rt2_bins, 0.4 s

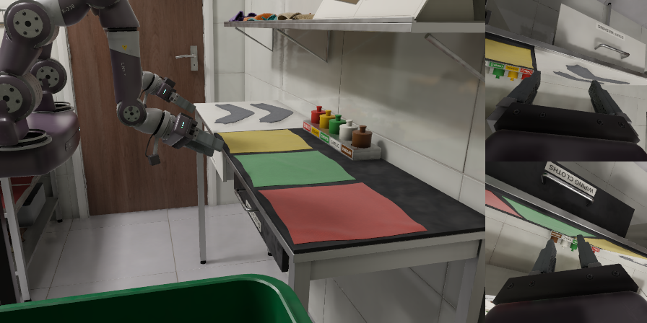R 503 -171 906, 88 5 -48, -30 82 -48, 42. L 483 281 934, 80 17 -58, -21 98 0, 94. Base. Camera 338 -1199 1208, 22 93 -31, 97 -23 0

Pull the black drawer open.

0 122 122 108 83 122 150 141 128 128 128 128 128 128 0 128 128 128
